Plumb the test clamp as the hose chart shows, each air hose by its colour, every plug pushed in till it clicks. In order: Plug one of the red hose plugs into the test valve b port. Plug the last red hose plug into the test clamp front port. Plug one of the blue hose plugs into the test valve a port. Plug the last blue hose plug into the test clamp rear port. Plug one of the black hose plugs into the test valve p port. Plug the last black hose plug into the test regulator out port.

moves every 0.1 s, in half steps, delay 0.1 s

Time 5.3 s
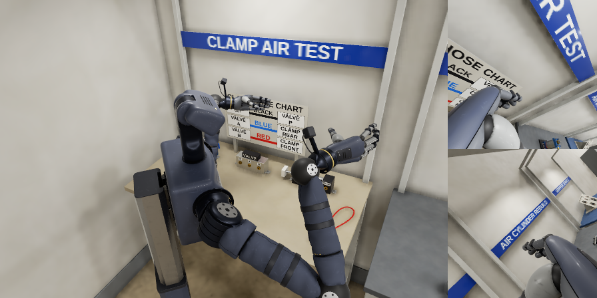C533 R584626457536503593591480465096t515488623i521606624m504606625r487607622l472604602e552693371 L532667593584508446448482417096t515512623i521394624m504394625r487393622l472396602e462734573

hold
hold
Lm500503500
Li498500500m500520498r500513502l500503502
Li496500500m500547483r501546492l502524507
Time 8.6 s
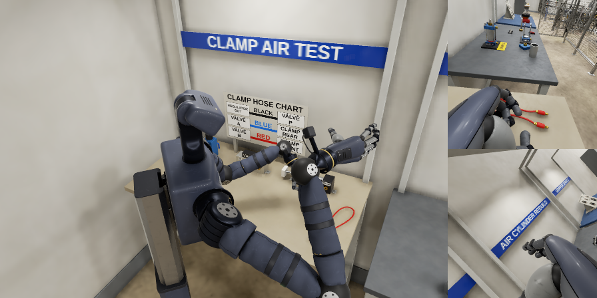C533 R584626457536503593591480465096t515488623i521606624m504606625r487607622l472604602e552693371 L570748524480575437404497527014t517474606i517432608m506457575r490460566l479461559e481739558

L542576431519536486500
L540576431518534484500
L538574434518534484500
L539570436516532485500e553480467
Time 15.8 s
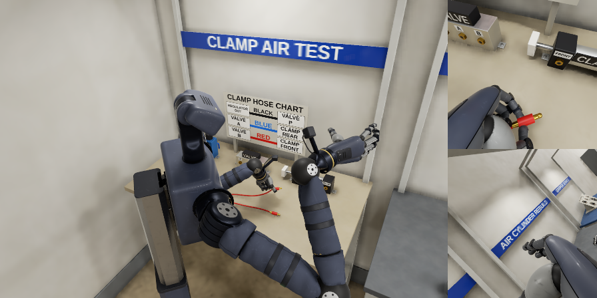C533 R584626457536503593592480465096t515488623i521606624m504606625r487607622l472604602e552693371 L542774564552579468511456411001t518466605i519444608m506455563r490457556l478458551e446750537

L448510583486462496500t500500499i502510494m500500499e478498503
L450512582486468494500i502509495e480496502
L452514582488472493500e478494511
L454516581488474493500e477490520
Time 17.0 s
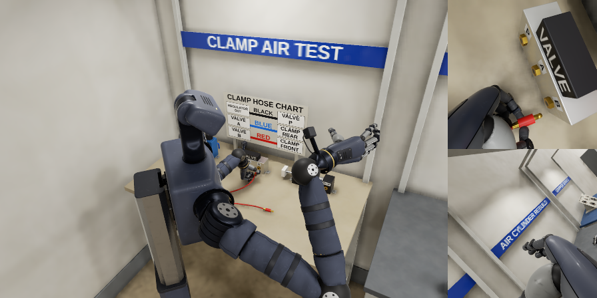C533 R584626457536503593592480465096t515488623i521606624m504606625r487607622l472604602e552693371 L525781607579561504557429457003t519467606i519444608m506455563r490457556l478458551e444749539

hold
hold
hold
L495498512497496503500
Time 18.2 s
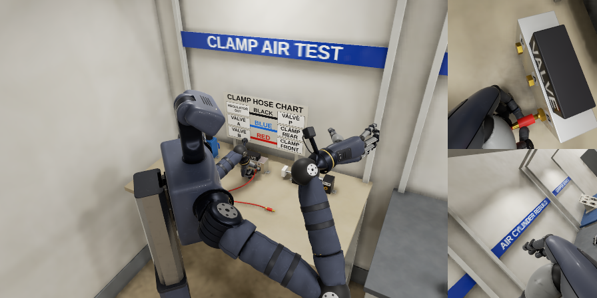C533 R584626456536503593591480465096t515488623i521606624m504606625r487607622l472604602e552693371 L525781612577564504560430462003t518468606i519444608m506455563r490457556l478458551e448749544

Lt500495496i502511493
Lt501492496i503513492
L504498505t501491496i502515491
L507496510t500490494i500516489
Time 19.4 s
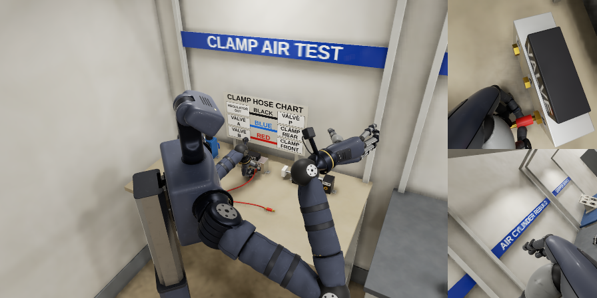C533 R583626456536503593591480465096t515488623i521606624m504606625r487607622l472604602e552693371 L526781614577564505561430464001t516465605i519444608m506455563r490457556l478458551e450748546

hold
L505494509501502498500
L501496504503506497500
L500494508500508500500
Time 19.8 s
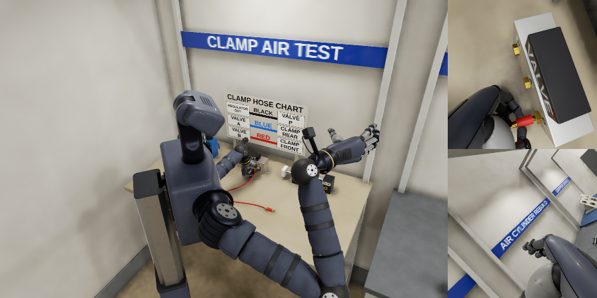C533 R584626456536503593591480465096t515488623i521606624m504606625r487607622l472604602e552693371 L526781614577563504560429463001t516465605i519444608m506455563r490457556l478458551e450748546

L499490517497508503500
L501494518502506499500
L503500518509500495500
L510500514509490495500
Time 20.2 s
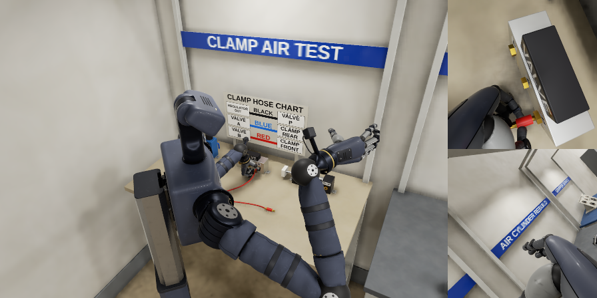C533 R584626456536503593591480465096t515488623i521606624m504606625r487607622l472604602e552693371 L526781614577564501559430460001t516466605i519444608m506455563r490457556l478458551e449748547

L517498509503484497500
L518492511494488502500
L512486511491498505500
L502488514495508504500
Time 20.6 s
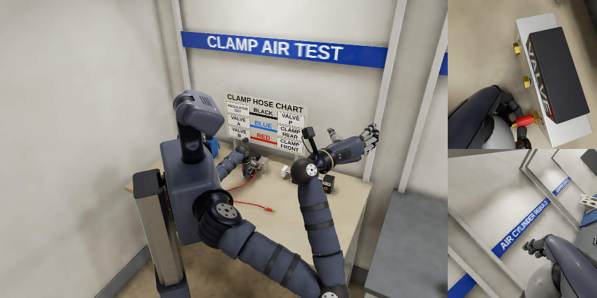C533 R583626456536503593591480465096t515488623i521606624m504606625r487607622l472604602e552693371 L527781615576564508562429466001t516465605i519443608m506455563r490457556l478458551e452749545

L499490517500514500500
L500492515505508496500e488494514
L503494511505500496500
L503494511504498499500
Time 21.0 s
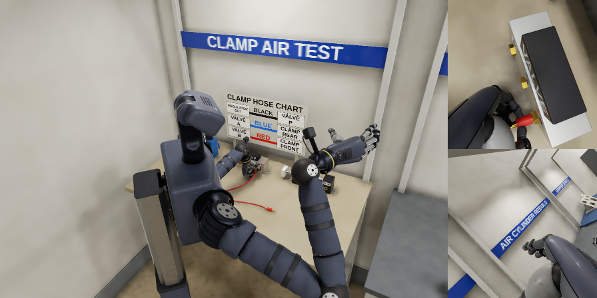C533 R584626456536503593591480465096t515488623i521606624m504606625r487607622l472604602e552693371 L527781615577564503561429463001t516465605i519443608m506455563r490457556l478458551e451748547

hold
hold
hold
L502496506503502497500
L500498500505504496500
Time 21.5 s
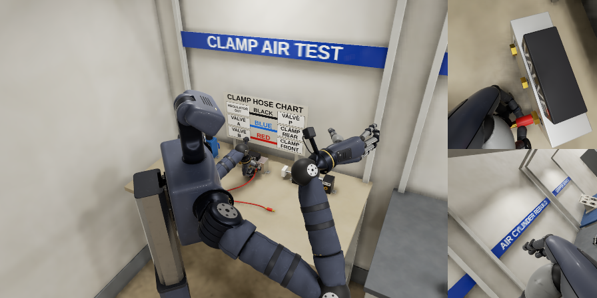C533 R584626456536503593591480465096t515488623i521606624m504606625r487607622l472604602e552693371 L527781615576564504561430464001t516465605i519443608m506455563r490457556l478458551e451748547

L497498497503504497500
L496500495
L496500495502502499500
L496498495
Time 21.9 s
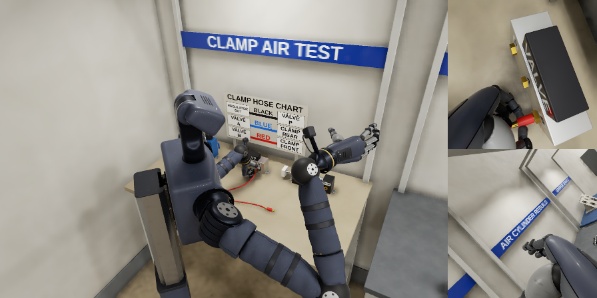C533 R584626457536503593592480465096t515488623i521606624m504606625r487607622l472604602e552693371 L527781614578563504559429461001t518465605i519444608m506455563r490457556l478458551e449748545

hold
hold
L501496504498500501500
L503494511496498501500
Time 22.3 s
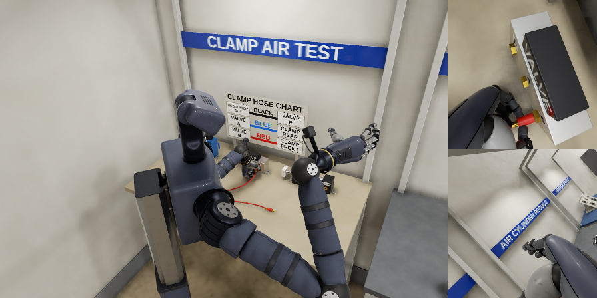C533 R584626457536503593592480465096t515488623i521606624m504606625r487607622l472604602e552693371 L527781614578563504559430460001t518465605i519444608m506455563r490457556l478458551e449748545

L503492516497498503500
L503490518499500502500
L507492517502498499500
L509494516505494496500
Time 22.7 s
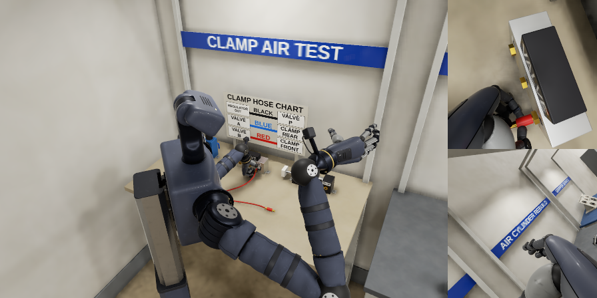C533 R584626456536503593591480465096t515488623i521606624m504606625r487607622l472604602e552693371 L527781615576565503561430463001t516465605i519443608m506455563r490457556l478458551e451748547

L508494514503496497500
L505492515500502500500
L505492515t502492495
hold
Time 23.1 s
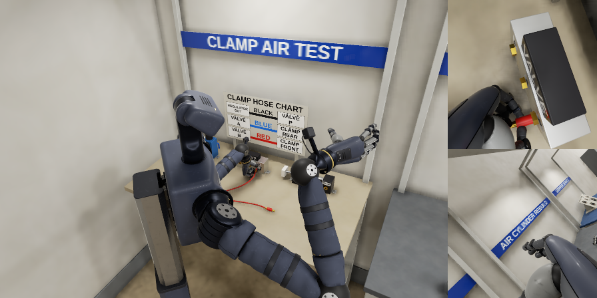C533 R583626456536503593591480465096t515488623i521606624m504606625r487607622l472604602e552693371 L527781615577564505561429464001t516465605i519443608m506455563r490457556l478458551e451748547

Lt503491495
hold
hold
L502494508503502497500
L500496500505504496500
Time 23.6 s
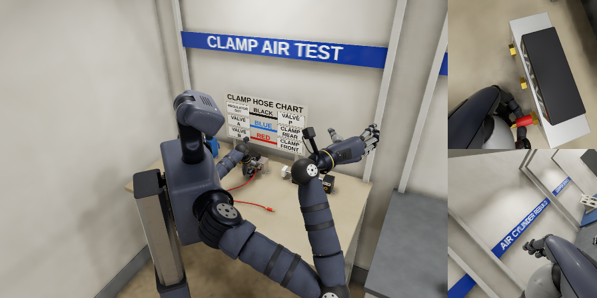C533 R584626456536503593591480465096t515488623i521606624m504606625r487607622l472604602e552693371 L527781615577564504561430464001t516465605i519443608m506455563r490457556l478458551e451748547

L497498497505506496500
L496498495
L496498495
hold
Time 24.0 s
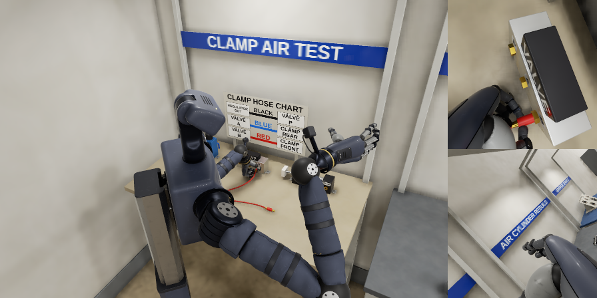C533 R584626457536503593591480465096t515488623i521606624m504606625r487607622l472604602e552693371 L527781615578562504559429460001t518466605i519444608m506455563r490457556l478458551e449748545

hold
L499498496t500495498i501509495
L499498498t499500500i500501500
L500498500t500502500i500499500
L498498501t500503501i500498500
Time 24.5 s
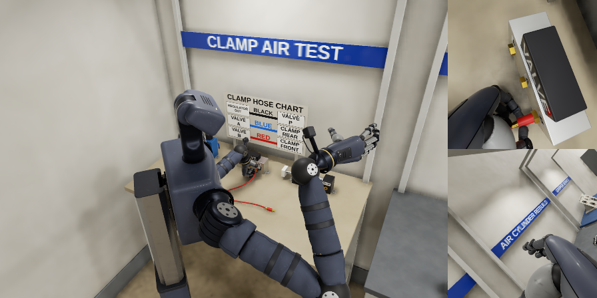C533 R584626457536503593591480465096t515488623i521606624m504606625r487607622l472604602e552693371 L527781615578562504558429460003t518466606i518442609m506455563r490457556l478458551e449748545

L487486498t500504501i500497499
L472470492501500502500t500507500i500491499m500501503r500501502l500501501
L470462484506504505500t499507500i499490498m500501507r500500504l501502505
L476464476511510509500t500503500i499493499m500502507r500501504l500501503
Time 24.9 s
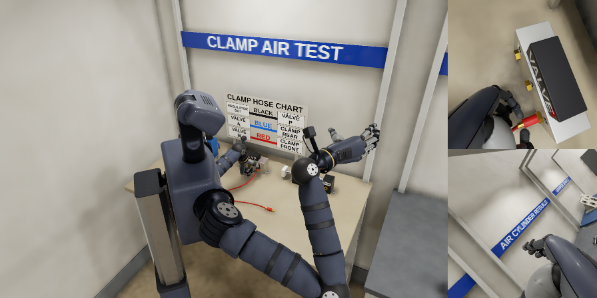C533 R584626457536503593592480465096t515488623i521606624m504606625r487607622l472604602e552693371 L523777614577563504559430460012t518473607i518436608m506456565r490457557l478459552e447748545

L492472461524520518500i499498500m500500506r500503504l501502506e464496498
L512480448537530524500t500499500i500501500m500500505r500503504e465494500
L524490442543536525500r500501504e468494497
L528494439544540522500i500501500r500499503l500500502e467494495
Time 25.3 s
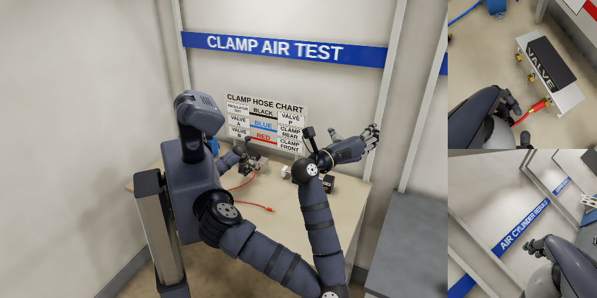C533 R584626457536503593591480465096t515488623i521606624m504606625r487607622l472604602e552693371 L523772605568573506559450436015t517474607i517432608m506457573r490460563l479461558e440748544

L524498434543544518500r500500502e459490496
L520502429540548513500r500500502e453486497
L517504424535552510500e448484501
L513506419530554510500e448480507
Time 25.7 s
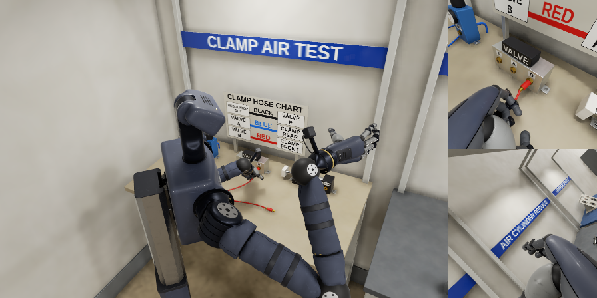C533 R584626457536503593591480465096t515488623i521606624m504606625r487607622l472604602e552693371 L528772590561579508536481409014t517474607i517432608m506457574r490460565l478461559e432745544

L509510412526556509500e448474514
L505512406522560510500e450470521
L501516401516562512500e459470529
L497518401512560513500e471470536
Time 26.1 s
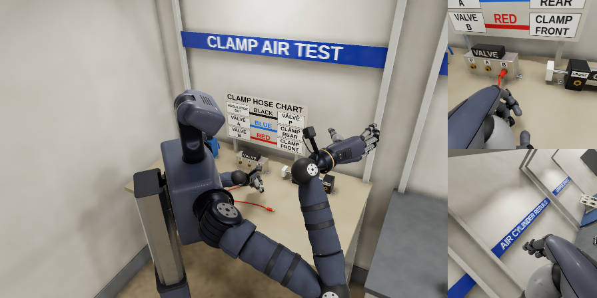C533 R584626457536503593591480465096t515488623i521606624m504606625r487607622l472604602e552693371 L529774570555583498494501400014t517474607i517432608m506457574r490460566l478461559e421740546

L492518406509556516500e482474539
L490518413507550517500e494480535
L492516431505540515500
L494510452502528512500
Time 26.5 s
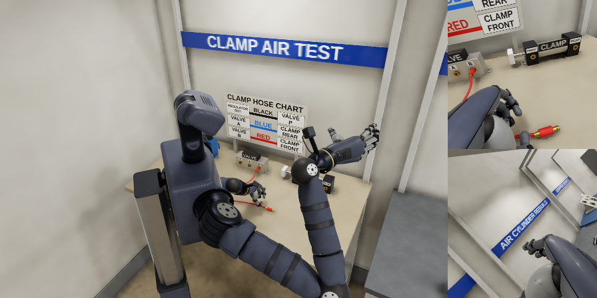C533 R584626457536503593591480465096t515488623i521606624m504606625r487607622l472604602e552693371 L527778549541590484455505411014t517474607i517432608m506457574r490460566l478461559e417735554

L496504474500514506500
hold
L500500500
L501500502500500500500
hold
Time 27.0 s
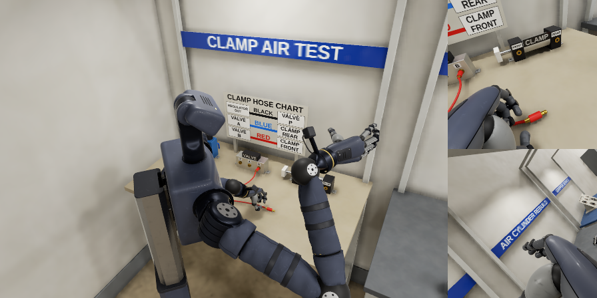C533 R584626457536503593591480465096t515488623i521606624m504606625r487607622l472604602e552693371 L526779544536591481447504415014t517474607i517432608m506457574r490460566l478461559e418734556

hold
L516512504
L531522507
L536526508
L531526507
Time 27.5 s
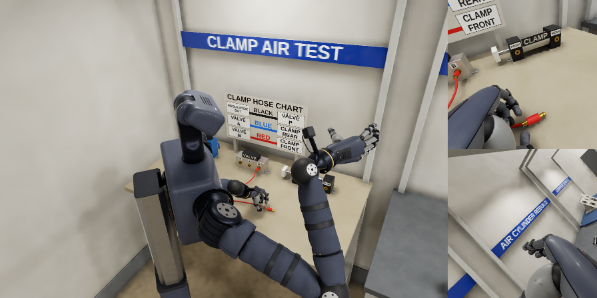C533 R584626457536503593591480465096t515488623i521606624m504606625r487607622l472604602e552693371 L529782545536591481447504415014t517474607i517432608m506457574r490460566l478461559e421736556

L518524505
L506520500
L500520500e501500502
L498518501
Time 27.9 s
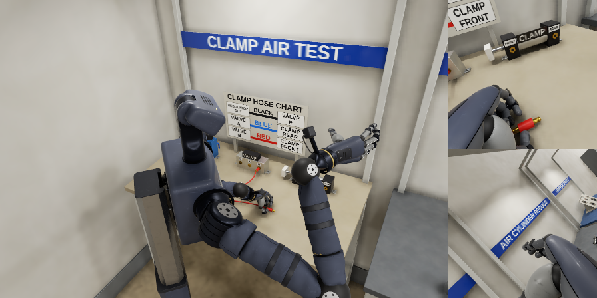C533 R584626457536503593591480465096t515488623i521606624m504606625r487607622l472604602e552693371 L534787546536591481447503415014t517474607i517432608m506457574r490460566l478461559e425739554

L500512500500502500500
hold
hold
hold
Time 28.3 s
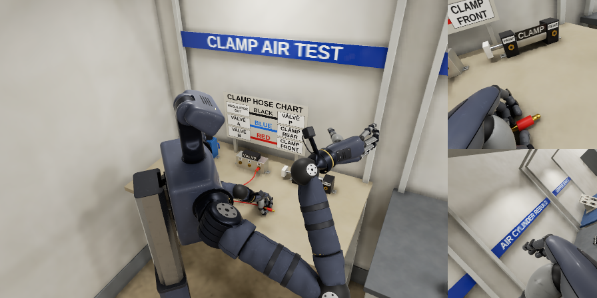C533 R583626456536503593591480465096t515488623i521606624m504606625r487607622l472604602e552693371 L534789546536591481446504416014t518473606i517432608m506457574r490460566l478461559e425739555

hold
L501504502t500496501i501505500
hold
L501502502i501505500
Li500505500
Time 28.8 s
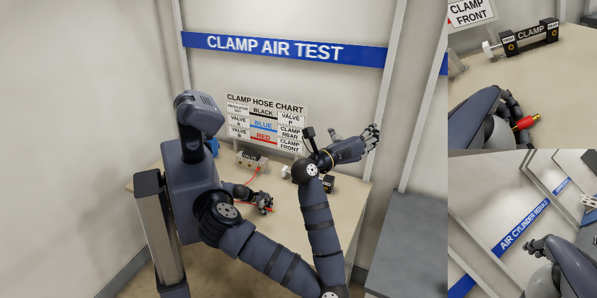C533 R584626456536503593591480465096t515488623i521606624m504606625r487607622l472604602e552693371 L534789546536591481446503416010t518471606i518436608m506457574r490460566l478461559e425739555

Lt499498500i500505500
Lt499498500i500505500
L498500501t499497500i500505500
Lt500498499i501503498
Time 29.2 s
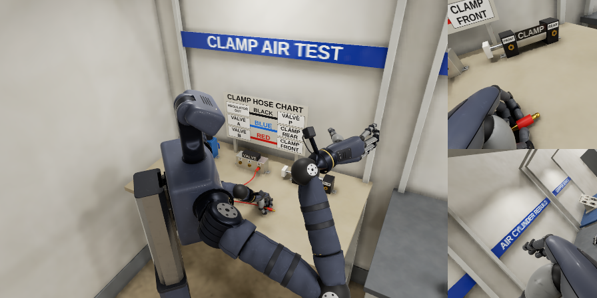C533 R584626456536503593591480465096t515488623i521606624m504606625r487607622l472604602e552693371 L534789546536591481446503416005t518469606i518441608m506457574r490460566l478461559e425739555

Lt501492496i502508494m500500498r500500498l501500498
Lt501489495i502510493m500500497r500500497
Lt500492496i501508495m500500497l501500497
L500498500t501491495i502509495m500500497r500500497
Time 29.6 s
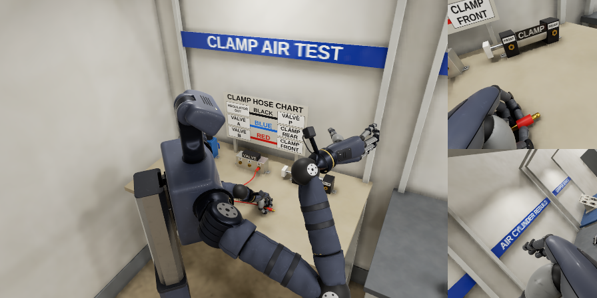C533 R584626457536503593591480465096t515488623i521606624m504606625r487607622l472604602e552693371 L534789546536591481447503416003t518467606i519443607m506456572r490460564l479461558e425739555

L500488500t500493497i501508497m500500497r500500497l501500497
L500476500t500496498i501506497m500500497
L500470500m500500497r500500497l500500498
L500470500m500500497l500500498
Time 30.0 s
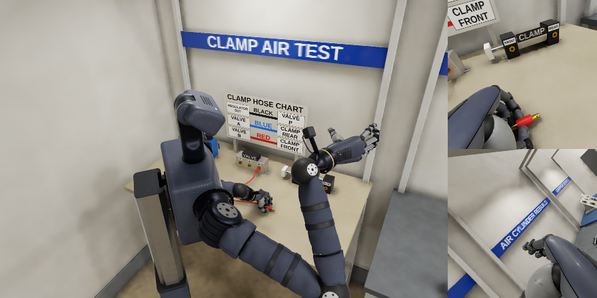C533 R584626457536503593591480465096t515488623i521606624m504606625r487607622l472604602e552693371 L534787546536591481447503416002t518466606i518442608m506456568r490460561l479461555e425738555

L499470498m500500497r500499497l500500498
L499474498
L500484500m500499498l500499499
Lm500499498r499499499l500499499
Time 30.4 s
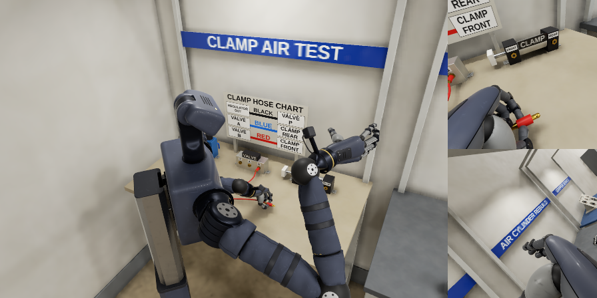C533 R584626457536503593591480465096t515488623i521606624m504606625r487607622l472604602e552693371 L534780546536591481447503416002t518466606i518442608m507456565r490459558l479461553e425738556

hold
hold
L511492509494488502500r500499499l500499499
L523484520487472506500
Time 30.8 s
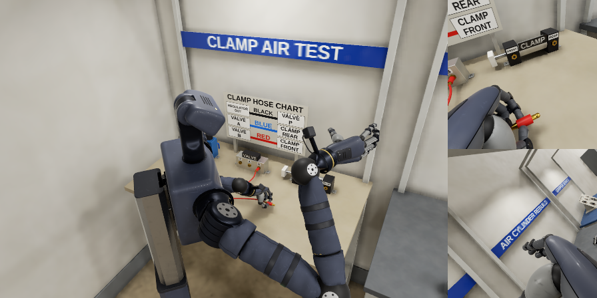C533 R584626457536503593591480465096t515488623i521606624m504606625r487607622l472604602e552693371 L534780546536591481447503415003t518466606i518442608m507455563r490458557l479460552e425738557

L531480526480460508500t501495497i502507496r500499499e556532477
L535480531475454508500t500496498i501507497r500499499l500499500
L538482535475452506500i501507496
L538484535472450504500
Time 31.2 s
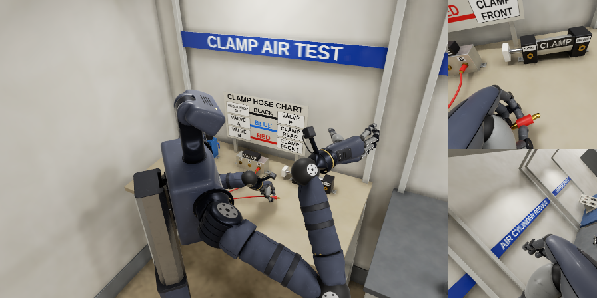C533 R584626457536503593591480465096t515488623i521606624m504606625r487607622l472604602e552693371 L541775553538590478476486404003t518466606i518442608m507455563r490457556l478458551e435744552

L539488532471448502500t501495497i502508496
L539492532473448500500t501496497i501507496
L538498535474450497500t501495497i501508496e568510471
L538502535475450493500t501497498i501507497e563504479
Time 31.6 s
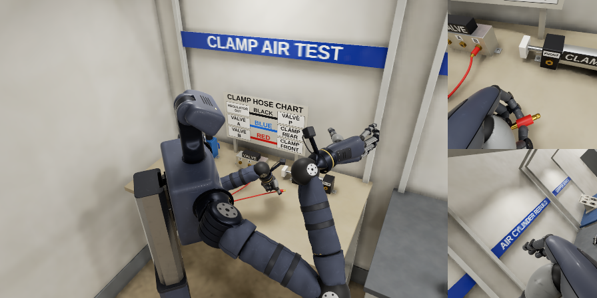C533 R584626457536503593591480465096t515488623i521606624m504606625r487607622l472604602e552693371 L550773560547585475513465407003t518466606i518442608m507455563r490457556l478458551e452749543

L540508534476450490500e553500496
L538514535476448489500e543494512
L538518536477448486500e536492514
L538522535479450486500t500496498i501508496e531492514
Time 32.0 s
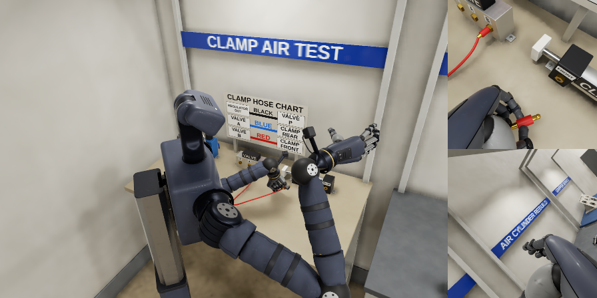C533 R584626457536503593591480465096t515488623i521606624m504606625r487607622l472604602e552693371 L559775568562576481542447426003t518466606i518442608m507455563r490457556l478458551e463749541

L536522535480452483500t500493497i502510495e530496501
L532520536484454482500t500491496i502511494e525496501
L526516530487464485500t501490495i503513493e517494507
L518510524493474490500t501488494i503514492e512496507
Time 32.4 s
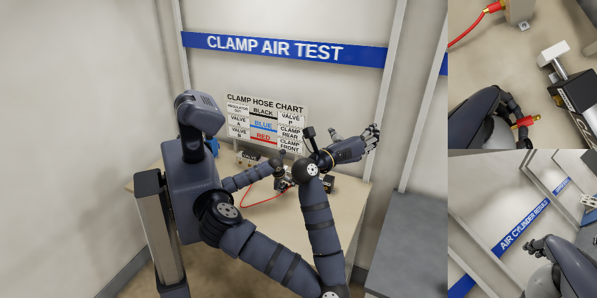C533 R584626457536503593591480465096t515488623i521606624m504606625r487607622l472604602e552693371 L567779576575566495556432452002t518466606i518442608m507455563r490457556l478458551e470748543

L508506512496486495500i502513493
L503502503t501493497i502509496m500499499
hold
hold
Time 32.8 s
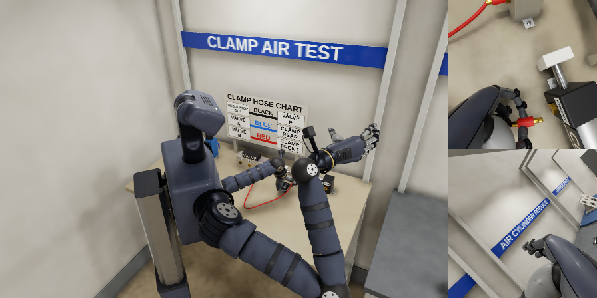C533 R584626457536503593591480465096t515488623i521606624m504606625r487607622l472604602e552693371 L569780578577563500558429459002t517466606i523443608m507455562r490457556l478458551e472748543

hold
hold
L501500502498498501500
L505498509493490504500
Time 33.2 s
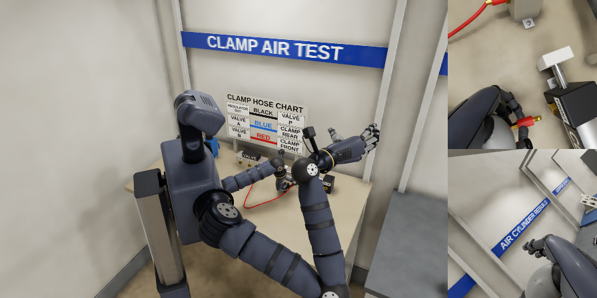C533 R584626457536503593591480465096t515488623i521606624m504606625r487607622l472604602e552693371 L569780578577563500558429459003t518466606i519442609m506454562r490457556l478458551e472748543

L508498514488484508500
L509498516488486510500
L508498514492490507500
L508498512495494504500
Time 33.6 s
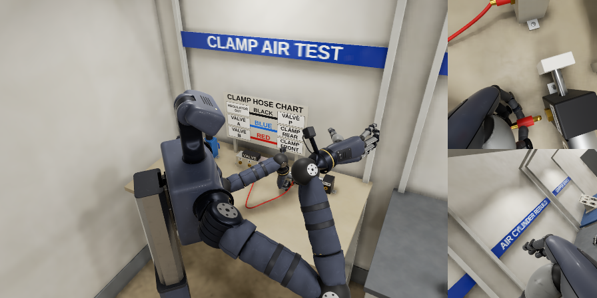C533 R584626457536503593591480465096t515488623i521606624m504606625r487607622l472604602e552693371 L570780581574567502565430470003t518466606i519442609m506454562r490457556l478458551e478746544

L505500511
L505500511
L505500509
L504498505
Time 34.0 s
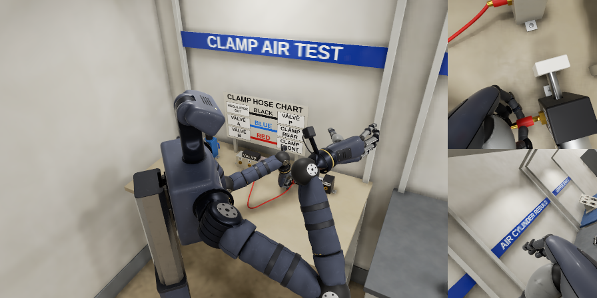C533 R584626457536503593591480465096t515488623i521606624m504606625r487607622l472604602e552693371 L572780584573568502566430473003t517466606i519442609m506454562r490457556l478458551e481744545

Lt501491496i501511494m500500501
Lt502489495i502513493
Lt502488494i502514492
L501500502t502492496i502510495
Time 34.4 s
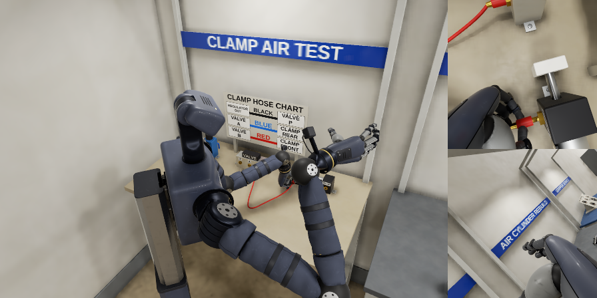C533 R584626457536503593591480465096t515488623i521606624m504606625r487607622l472604602e552693371 L572780584573568502566430473003t517466606i518443608m506454563r490457556l478458551e481744545

L504498505501502498500t502490496i502511494
L507496510503504497500t502489494i501513492
L509496516503504497500t503487493i503515491
L510494520t503485492i502516490
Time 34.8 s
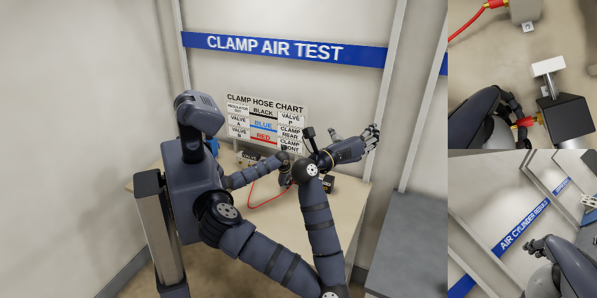C533 R584626456536503593591480465096t515488623i521606624m504606625r487607622l472604602e552693371 L572780585574568501565430471002t517466606i522442609m506454563r490457556l478458551e481744546

L513492521503502497500t503484491i500517489
L513494521
L511492522
L510494520t505485492
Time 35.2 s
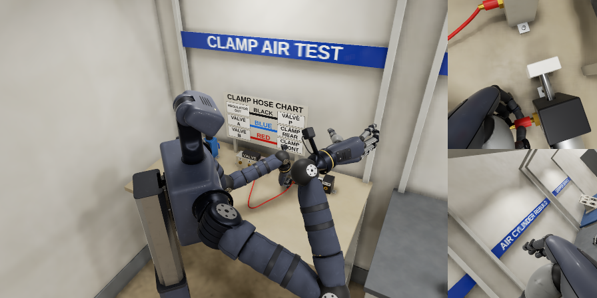C533 R583626456536503593591480465096t515488623i521606624m504606625r487607622l472604602e552693371 L573780586574567501564430469002t515465605i518442608m506454563r490457556l478458551e482744547

hold
hold
L508496512503504497500
L506496506505506496500
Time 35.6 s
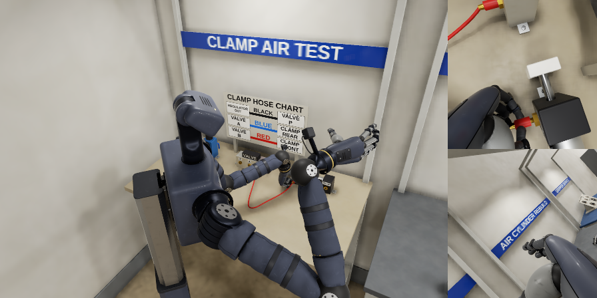C533 R583626456536503593591480465096t515488623i521606624m504606625r487607622l472604602e552693371 L573780586574567501564430469002t514465605i518442608m506454563r490457556l478458551e482744547

L503494511500508500500
L503490518494508502500
L504494522502504499500
L506500521509500495500
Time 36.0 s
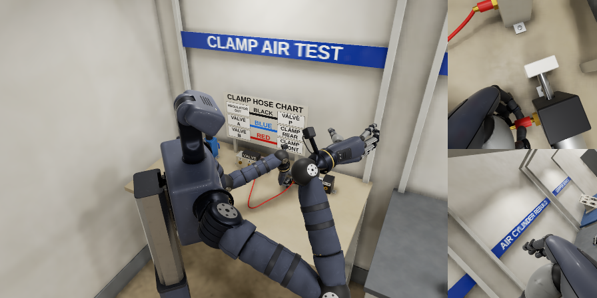C533 R584626456536503593591480465096t515488623i521606624m504606625r487607622l472604602e552693371 L572780586574567497563430467002t515465606i518442608m506454563r490457556l478458551e481744548

L513500517508490493500
L521498513503482497500
L521492514496488501500
L515486514491498505500
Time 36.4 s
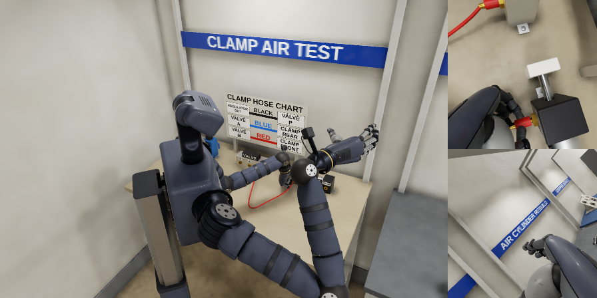C533 R583626456536503593591480465096t515488623i521606624m504606625r487607622l472604602e552693371 L574780587575566505564430469002t515465605i518442608m506454563r490457556l478458551e482744546

L507486515492506502500
L502488520499512498500e495492525
L504492520505508496500
L507494517505500496500
